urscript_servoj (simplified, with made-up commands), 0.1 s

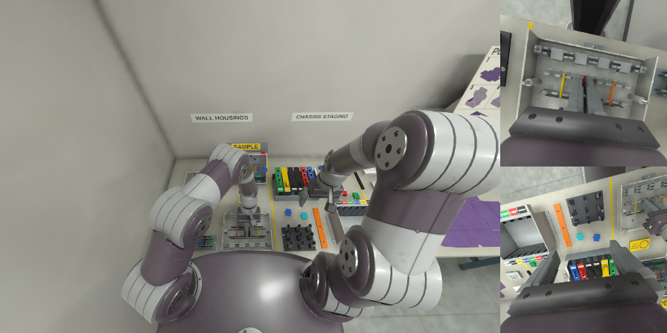R joints 11 3 18 128 0 31 -11, 321 -239 255, 0 0 -100, 0 100 0, 94. L joints -29 47 35 85 21 37 11, 290 3 35, -43 -1 -90, -2 100 0, 9. Torso joints 796. Base. Head 0 52. Camera 18 -1 846, 62 0 -78, 0 -100 0
right: servoj([0.1864, 0.0457, 0.3205, 2.2399, -0.0021, 0.5356, -0.1845])
right: rq_move(0)
left: servoj([-0.5147, 0.8206, 0.6178, 1.4799, 0.3724, 0.6402, 0.1932])
left: rq_move(231)
set_torso([0.796])
set_base([0.000, 0.000, 0.0000])
set_head([-0.0015, 0.8993])

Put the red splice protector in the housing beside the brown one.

left: servoj([-0.5146, 0.7999, 0.6171, 1.4953, 0.3686, 0.6452, 0.1973])
left: rq_move(229)
set_base([0.000, 0.000, 0.0005])
